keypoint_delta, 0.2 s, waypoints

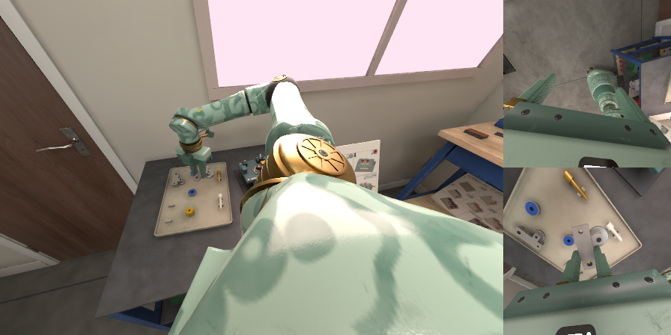R -199 448 458, -1 100 0, 94 1 -35, 26. L -494 168 -293, 0 100 0, 27 0 96, 110. Base. Head -74 42. Camera 591, 0 67 74, 100 0 0

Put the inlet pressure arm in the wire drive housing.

R545496537527501495476500505 L500500500
